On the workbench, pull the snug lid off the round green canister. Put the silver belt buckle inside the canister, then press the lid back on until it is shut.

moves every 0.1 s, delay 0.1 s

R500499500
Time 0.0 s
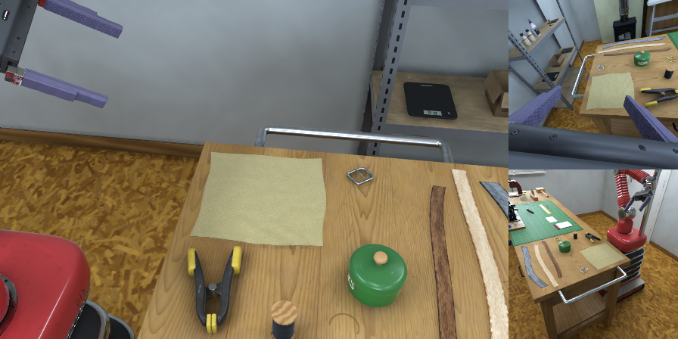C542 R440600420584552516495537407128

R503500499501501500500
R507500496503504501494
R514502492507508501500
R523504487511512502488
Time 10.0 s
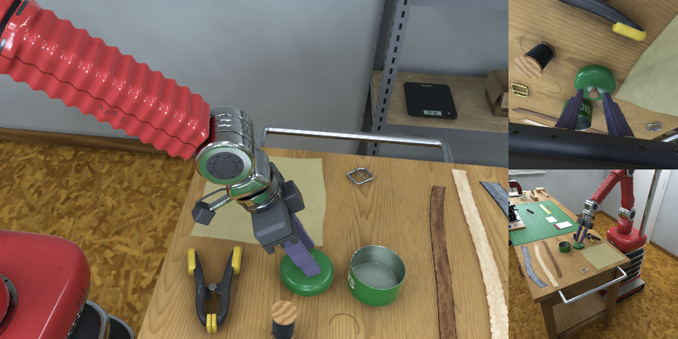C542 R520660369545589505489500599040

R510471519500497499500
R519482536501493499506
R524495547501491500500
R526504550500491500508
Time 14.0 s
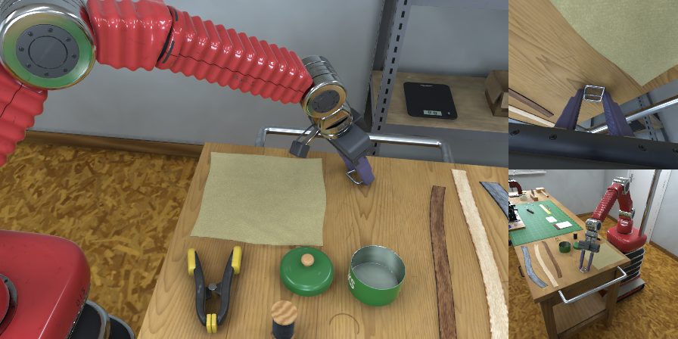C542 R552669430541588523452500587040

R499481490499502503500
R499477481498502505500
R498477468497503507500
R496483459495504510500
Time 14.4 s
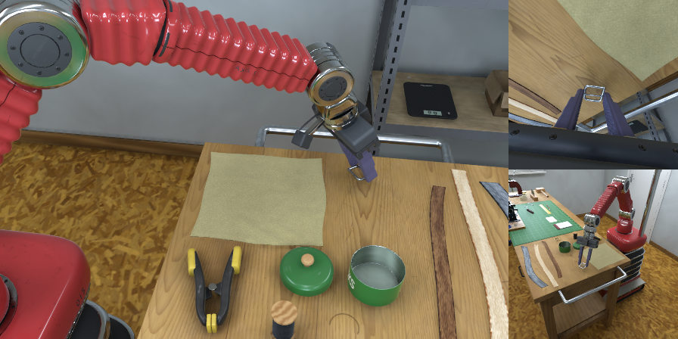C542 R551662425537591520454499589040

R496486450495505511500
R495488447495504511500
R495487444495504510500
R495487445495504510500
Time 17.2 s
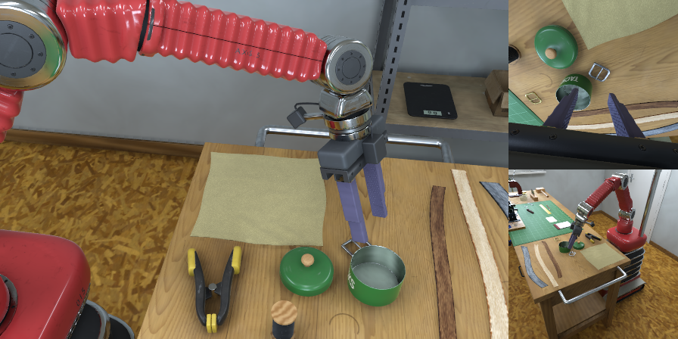C542 R545653380526593473565504576062

R496509507498521493500
R494516510498513496500
R495517507499506498500
R498513503
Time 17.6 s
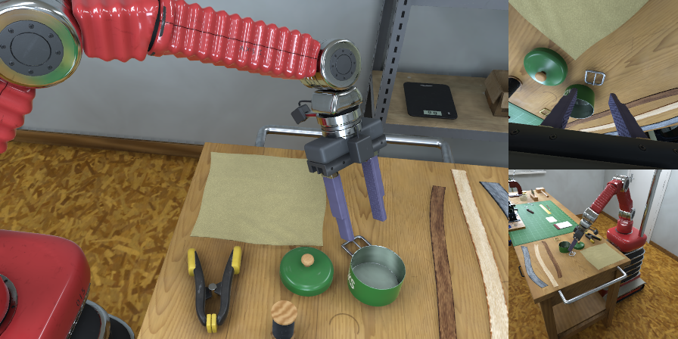C542 R543658383525589463582500557064

R500506500
hold
hold
R499503500
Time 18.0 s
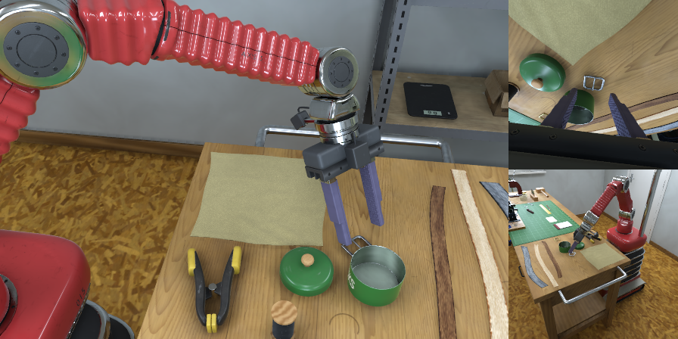C542 R543661383525589463583500556064

R499507499500500500497
R500514499
R500517499500501500500
R500516499
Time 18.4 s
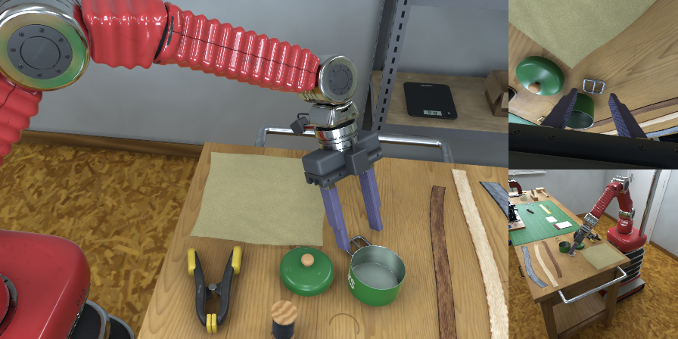C542 R543665383525589463583500556062

R499511500
hold
R500501500
hold
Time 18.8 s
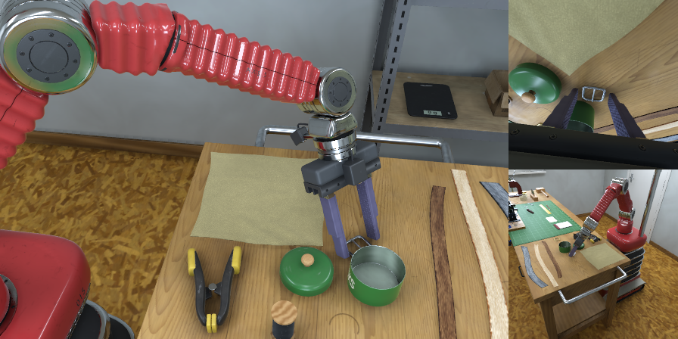C542 R543670382525589462583500555061

R500499500500500500460
R499498500500500500460
R499498500500500500460
hold
R500499500500500500460
R500499500500500500460
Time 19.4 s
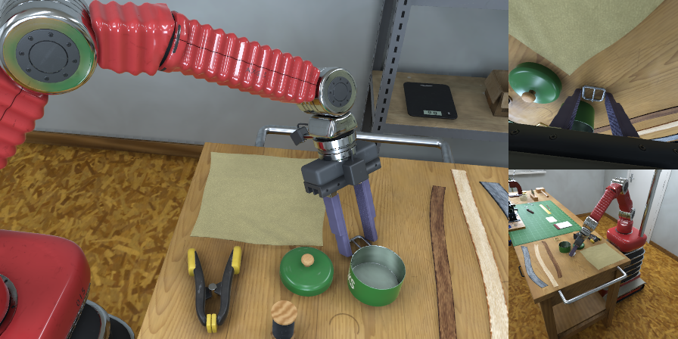C542 R543669382525589462583500555047

R500499500500500500490
R500499500500500500490
R500499500500500500490
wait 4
R499495500
R499489500
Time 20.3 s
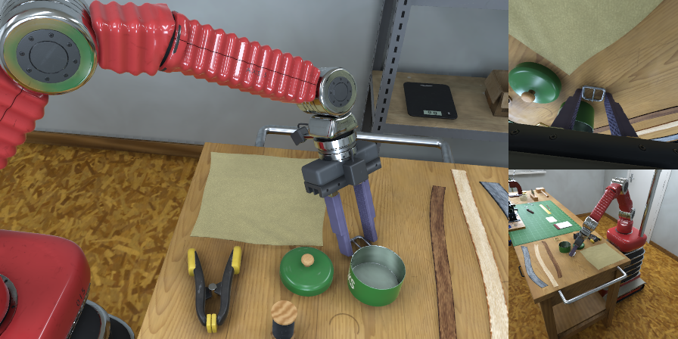C542 R543669382525589462583500555046

R500479500
R500470499
R501460496
R501456492501499501500
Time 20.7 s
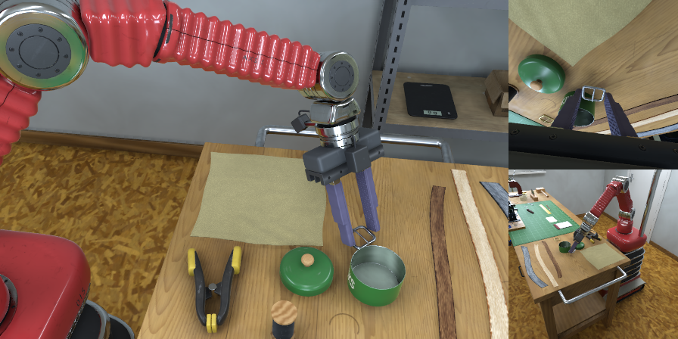C542 R543660382525589462583500555046

R502467489504495504500
R502483488507491507500
R503495487509489509500
R503498485509489510500
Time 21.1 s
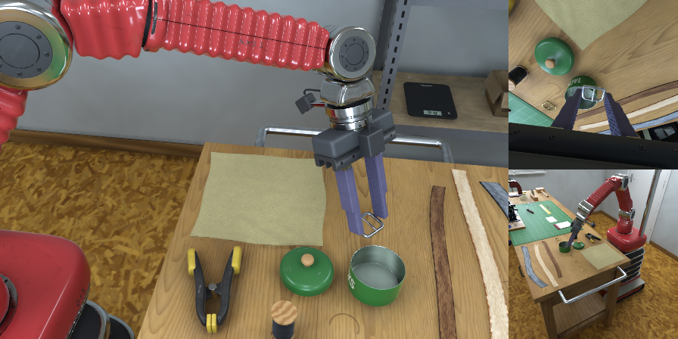C542 R544650378522593471578501562046

R503502483510489510500
R503504483510488510500
R503504482510488510500
R503504482509489510500
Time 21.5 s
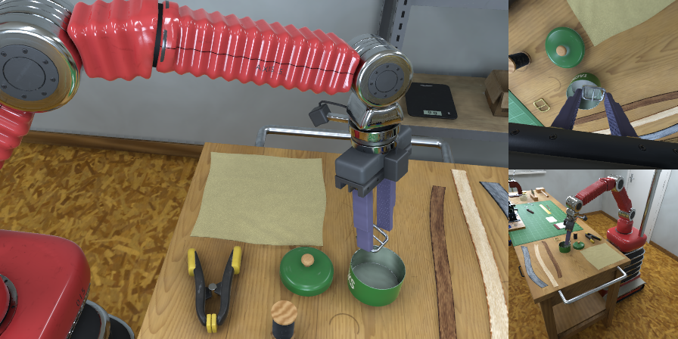C542 R545651371512598487566502575046

R502503484507491508500
R501503487506492506500
R501501492504495504500
R501501494503497503500
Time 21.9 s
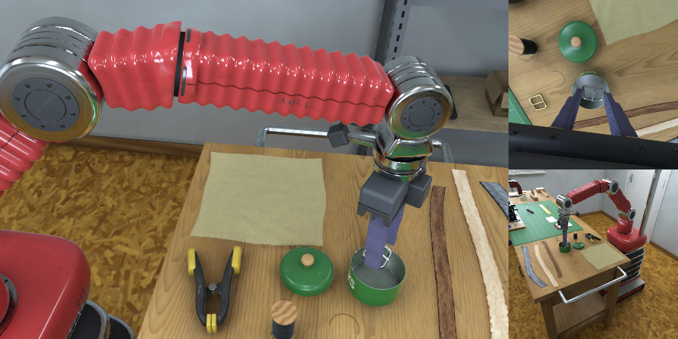C542 R546652365502600498556500583046

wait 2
R499498500
hold
R499499500
R499504500
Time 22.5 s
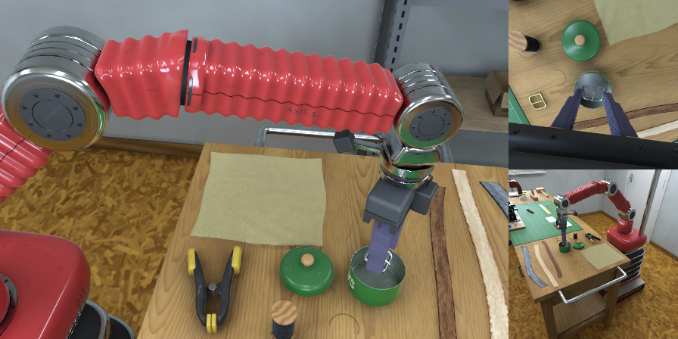C542 R546653364500600500555500584046

R499509500
R499517500
R499522500
R499524500
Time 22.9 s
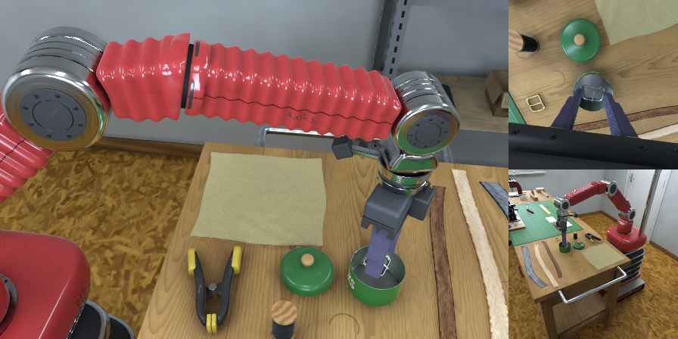C542 R546657364500600500555500584046

R500522500
R500517500
R499511500500500500510
R500504500500500500505
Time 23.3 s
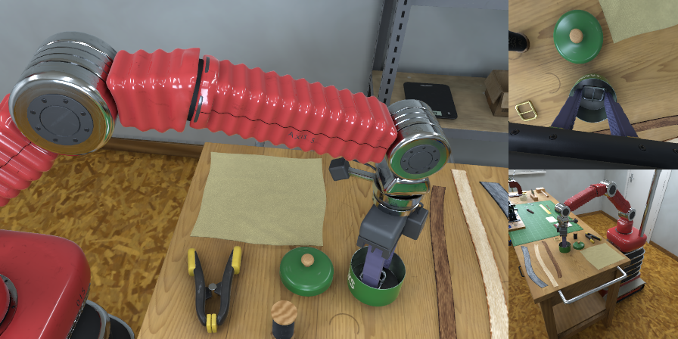C542 R546666364500600500555500584046

hold
hold
R499499500
hold
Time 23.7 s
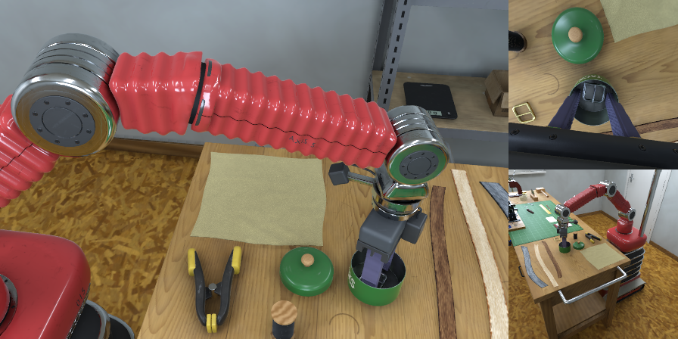C542 R546668364500600500555500584051

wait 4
R500494500500500500496
R500487500
R500477500
R499468500
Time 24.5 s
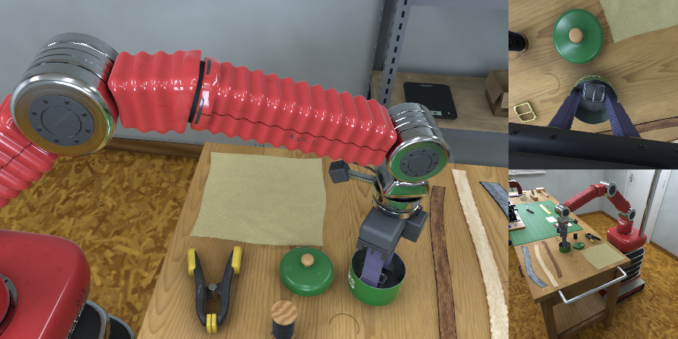C542 R546666364500600500555500584051

R495461501
R490460502500498499500
R485471503499491494500
R481484503497483489497
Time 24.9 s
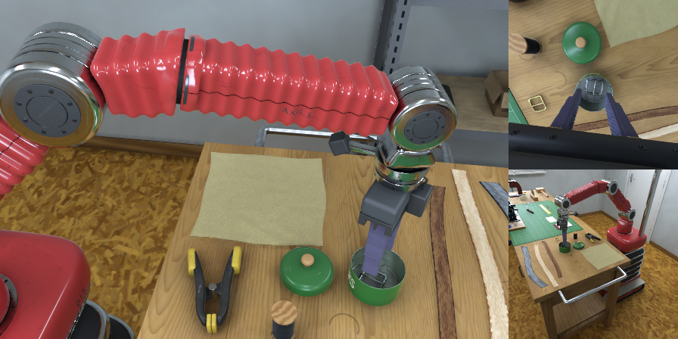C542 R545652364501600500554500584047

R476497504496479486500
R474504505496478485500
R471508506496478485500
R469510507496476484500
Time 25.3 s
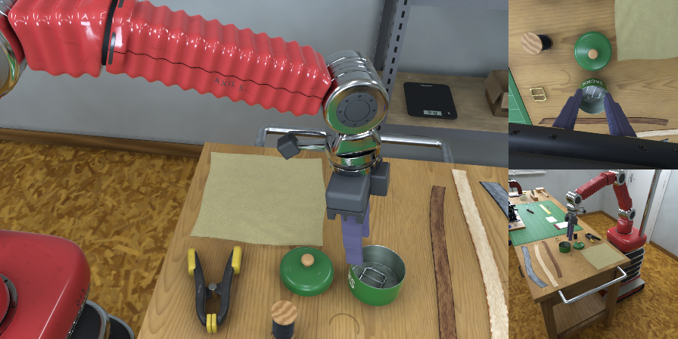C542 R536649366519598498530496595044

R469510507497477485500
R473508506497480487497
R480506505498486490497
R487504503498491493497
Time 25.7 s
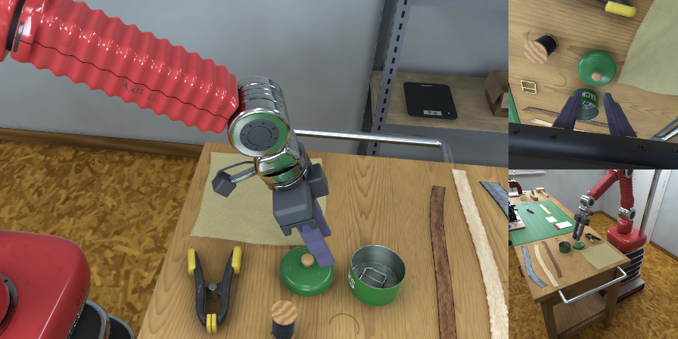C542 R524653369540592502498498600044

R493502502499495497497
R497500501500498499497
hold
hold
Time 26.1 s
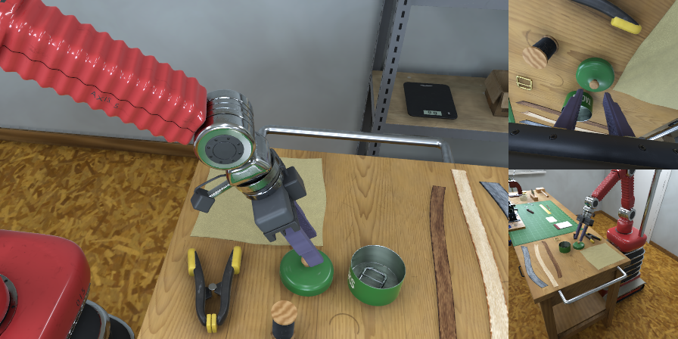C542 R521655370545589505489500599041

hold
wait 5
R500503500
R500507500500500500497
R500513501
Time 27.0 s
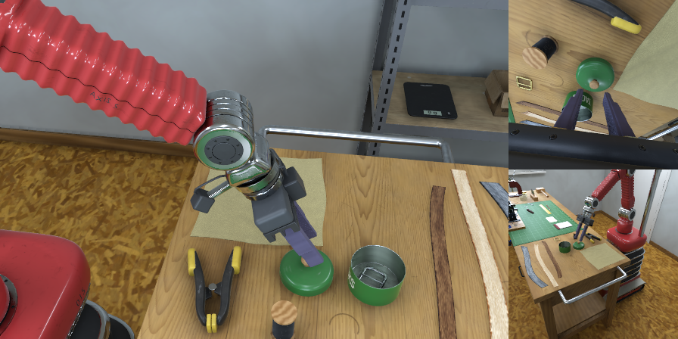C542 R521655370545589505489500599041

R500516501
R500515500
R500510500
R500504500
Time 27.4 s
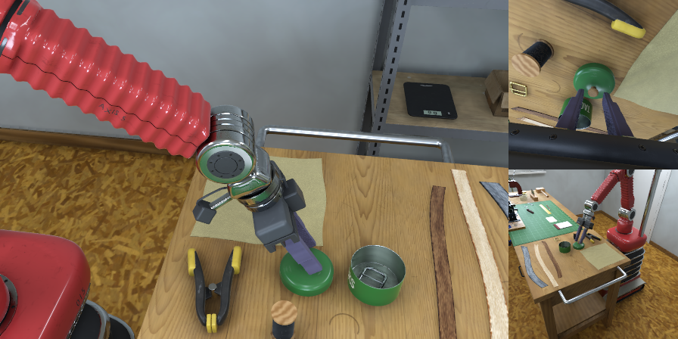C542 R521661370545589505489500599038

hold
hold
R499499500500500500462
hold
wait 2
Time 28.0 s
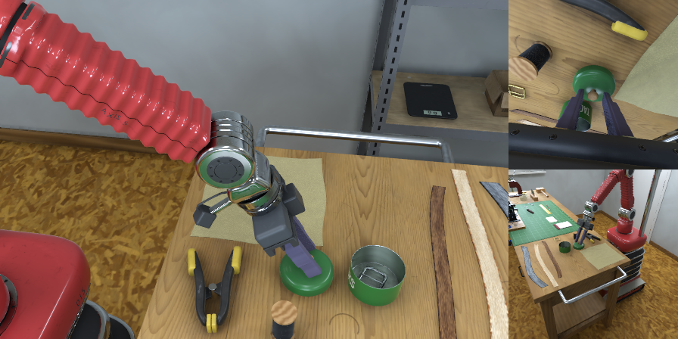C542 R521663370545589505489500599038

hold
hold
hold
hold
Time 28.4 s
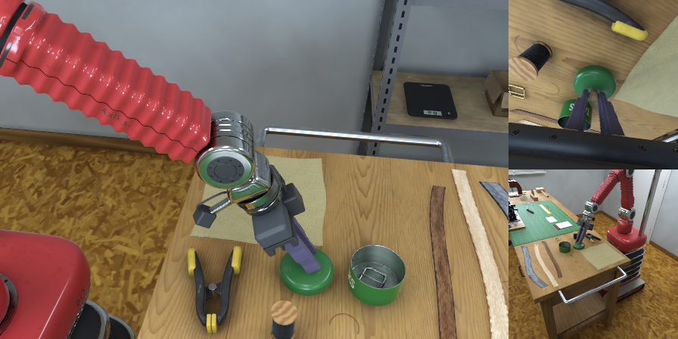C542 R521663370545589505489500599020

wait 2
R500493500
R500486500
R500474500
R502465499
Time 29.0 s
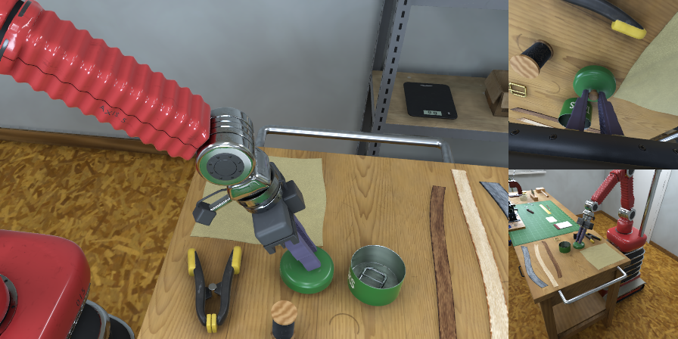C542 R521661370545589505489500599020

R510457498
R522458495500502501500
R537476492500503501500
R548496490500505500500
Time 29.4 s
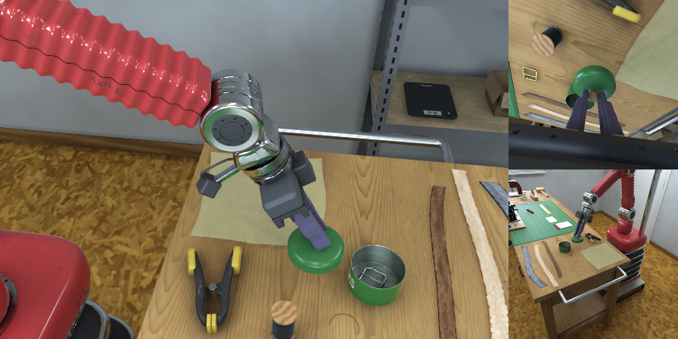C542 R525645369545589505490500599020

R548508491500504499500
R541508492500504499500
R528507494
R518504496500502499500
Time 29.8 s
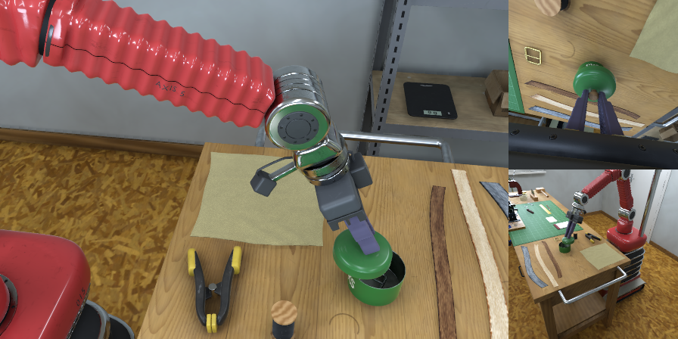C542 R543646365544590502496500600020

R508500498
hold
hold
hold
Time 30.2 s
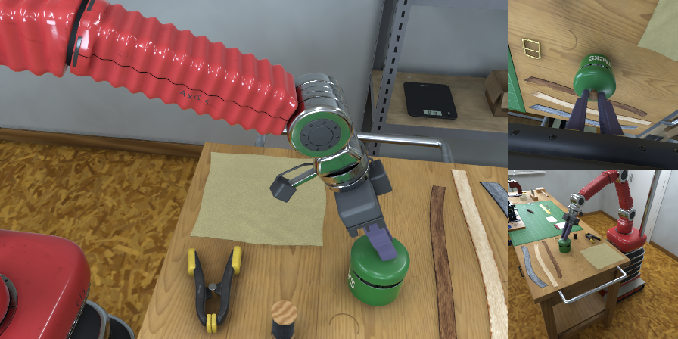C542 R548647364545589501497500600020

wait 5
R500502500
R501506500
R501509500
R500510500
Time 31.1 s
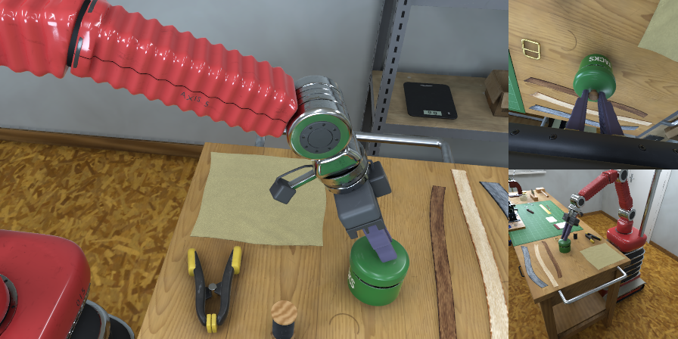C542 R548649364545589501497500600020

R500510501
R499510501
R499509500
R499508500
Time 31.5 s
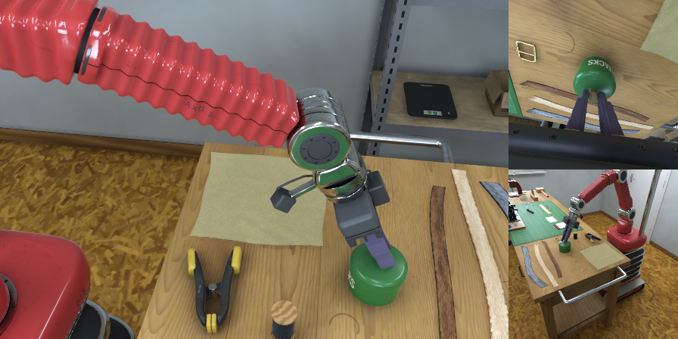C542 R548653364545589501497500600020

R500506500
hold
hold
R499504500
R499502500500500501520
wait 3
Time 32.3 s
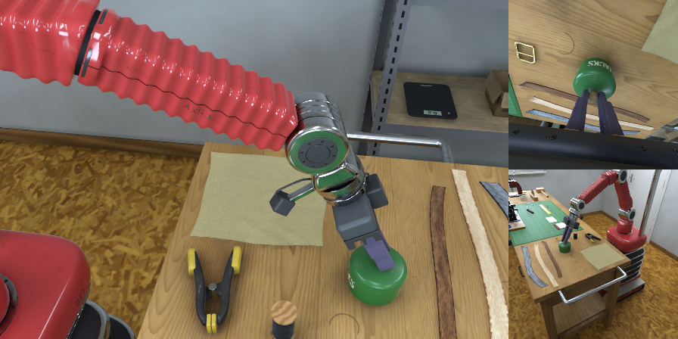C542 R548654364546589501497500600020

R500501500
hold
R500500501500500500503
R499495501
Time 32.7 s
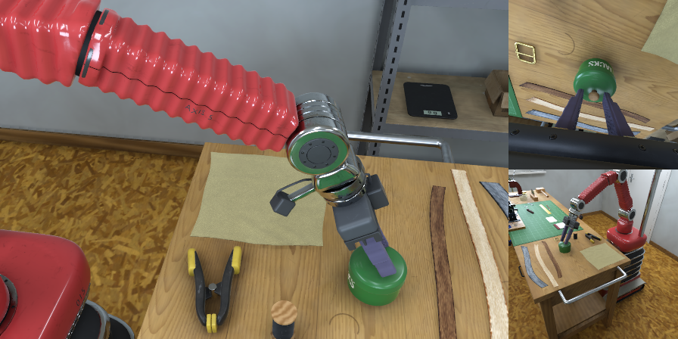C542 R548654364545589501497500600039

R498489501500500500507
R495476500
R491466499500500500517
R484455499
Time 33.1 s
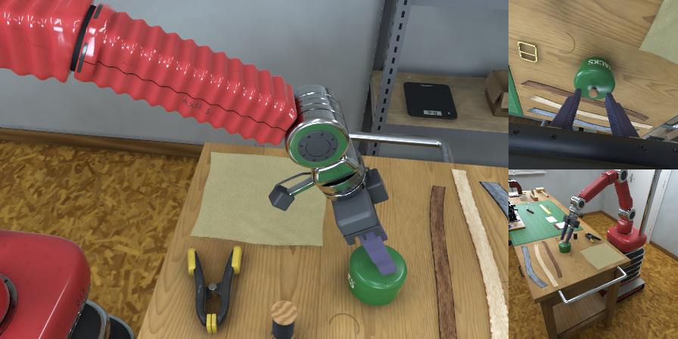C542 R547650364545589501497500600049

R479452499500500500519
R478454499
R480463499500500500505
R485474500
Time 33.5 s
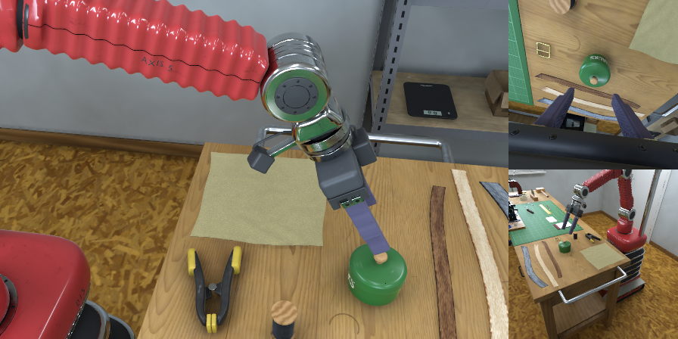C542 R540632364546589501497500600077

R491483500
R496492500
hold
hold
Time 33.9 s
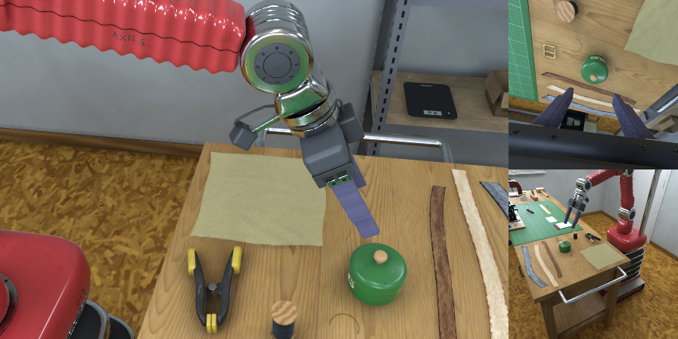C542 R536625364546589501497500600080

hold
hold
hold
hold
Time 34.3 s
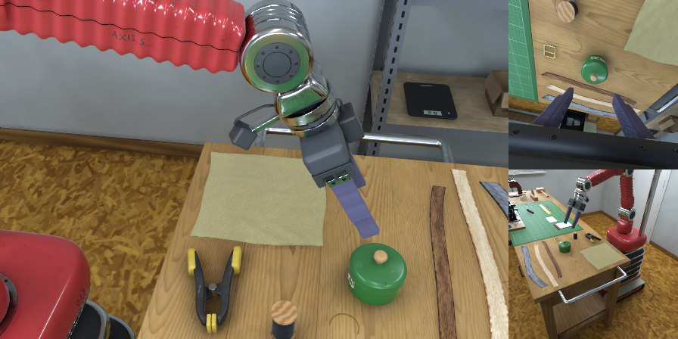C542 R536625364545589501497500600080

hold
hold
hold
hold
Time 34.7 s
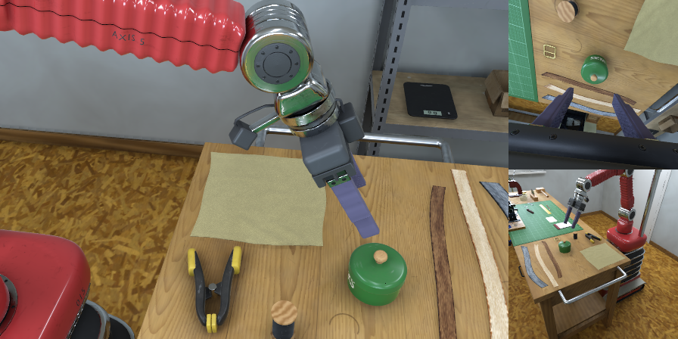C542 R536625364545589501497500600080

done
